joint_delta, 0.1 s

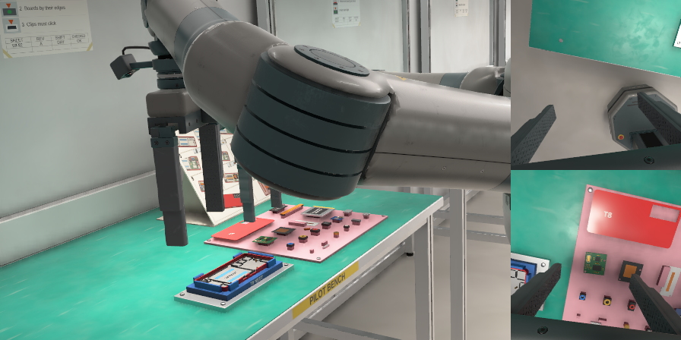R joints 89 47 -83 101 90 -96 70, 612 -279 81, 0 0 -100, -28 -96 0, 107. L joints 110 55 -85 109 -72 106 -123, 528 321 247, 0 0 -100, 0 -100 0, 128. Torso joints 600. Camera 233 1052 476, 27 -94 -22, -96 -27 -7

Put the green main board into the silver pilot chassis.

R476501493502479521499475
